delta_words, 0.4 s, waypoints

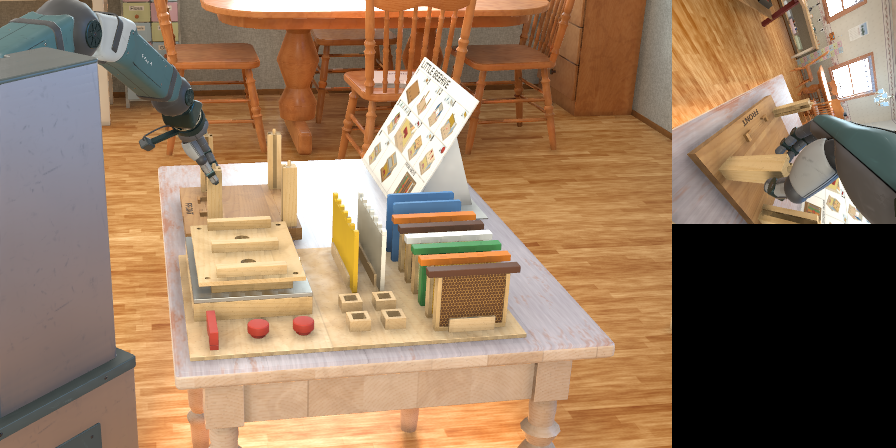R -231 661 1921, 43 90 9, -19 -1 98, 34, tips 15 23 125, 24 71 126, 6 71 125. Base. Camera 804, 1 37 93, 100 -2 0

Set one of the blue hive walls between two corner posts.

R up 10 tipaway 0 open 4t501497500i500502500m500502500 B500500500
